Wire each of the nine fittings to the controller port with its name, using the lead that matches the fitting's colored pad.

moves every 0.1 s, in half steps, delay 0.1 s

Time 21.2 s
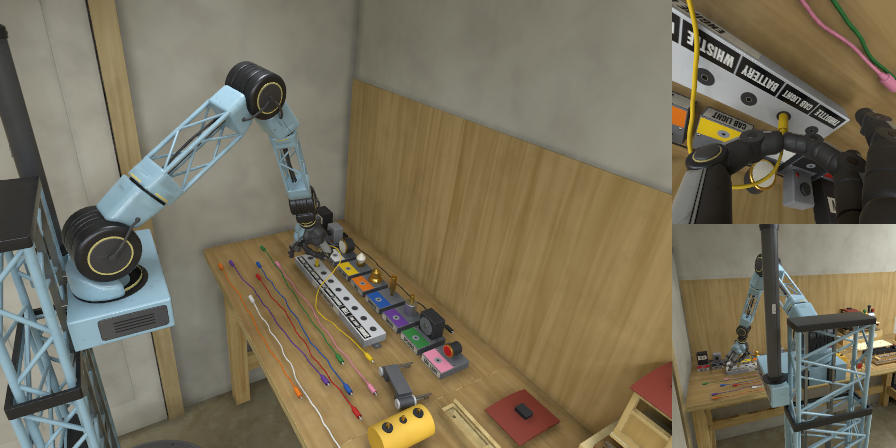C529 R490725600517594529414500550000t500489659i530595676m500506661r470595676e452560527

Rt500525480
hold
Rm500462466
Rm500463466
R500498500t500517486i500507497m500472476r500507497
R500500500t500503495i500517491m500493491r500517491
Rt500491499i500526483m500510498r500524485
Rt500490500i500521485m500513499r500519487
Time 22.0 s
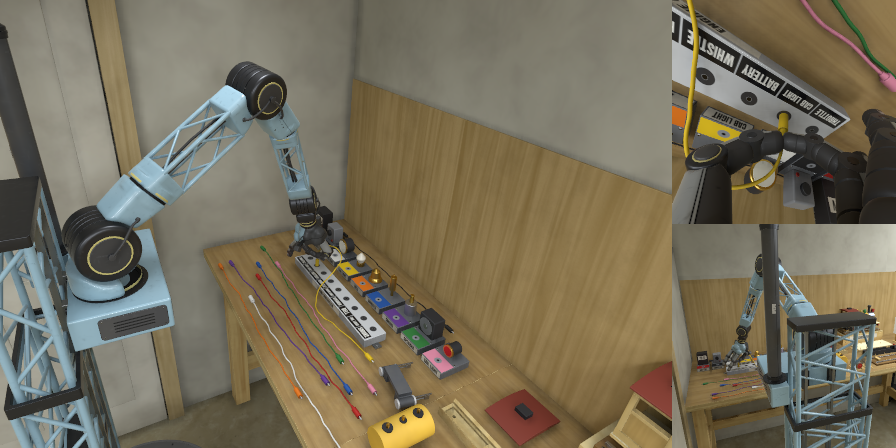C529 R490725601517594529414500550000t500488657i530611668m500508659r470610668e453560527

R498498498t500491500i500514489m500511501r500514489
R498496498
R497478495m500501500
R494454490t500499500
R493430486t500500501r500501499
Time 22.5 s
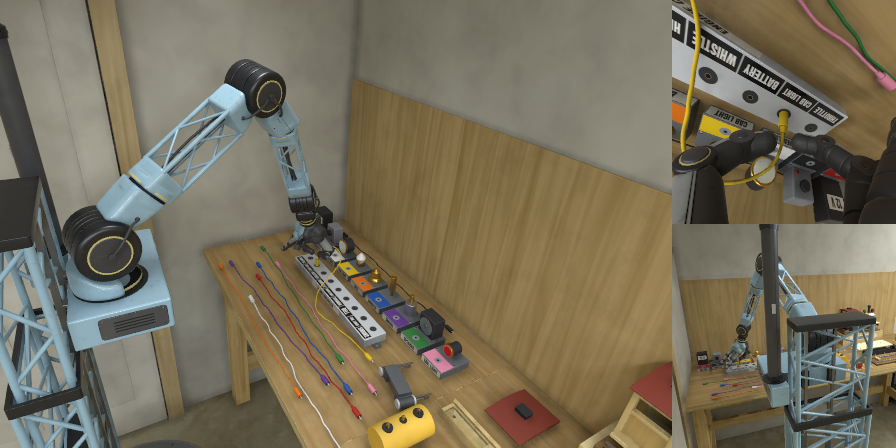C529 R490721599517594529414500550016t500479657i530625657m500518660r470624657e452557524

R493414486
R493404486
R497402485498500502500
R512420466494500501500
R532448442490498500500
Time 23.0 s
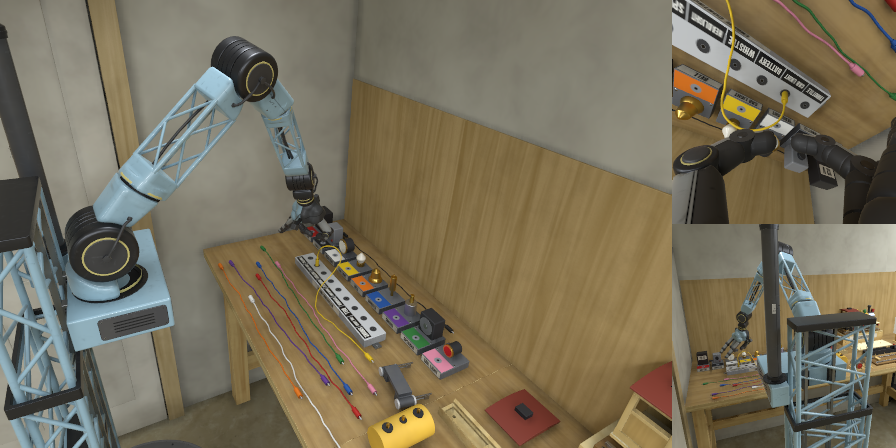C529 R489698595518594528414501550016t500479658i530625657m500518660r470625657e449543508

R545482420480494497500
R551506411474490496500
R551520411467486499500
R551524413465486500500
R550522415465484502500
